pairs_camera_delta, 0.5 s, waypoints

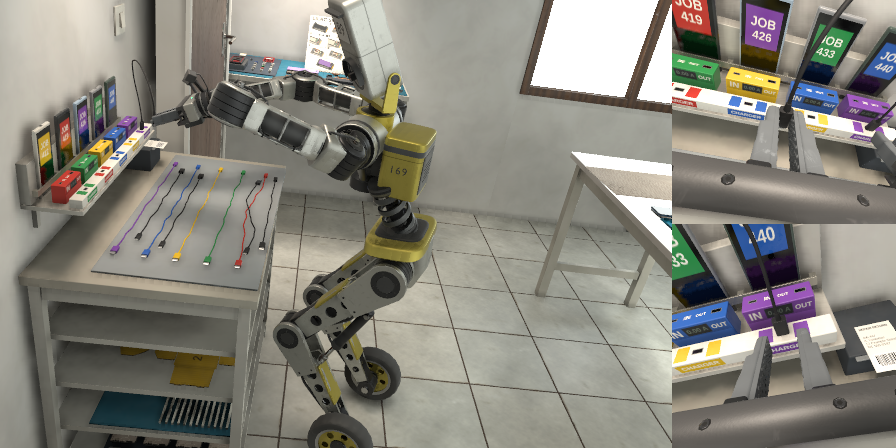R -532 -307 1767, -96 26 14, 1 -45 89, 26. L -472 -282 1580, -96 26 14, 1 -46 89, 11. Base. Camera 792, 13 -89 -45

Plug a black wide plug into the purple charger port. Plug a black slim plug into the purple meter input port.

R: position x=+84 y=-38 z=+89 rotation rx=-0.6 ry=+3.9 rz=+1.7 | L: position x=-68 y=-59 z=+92 rotation rx=-0.1 ry=+0.4 rz=+0.0 grip=-11 | base forward=+0 left=+0 turn_left=+0.0
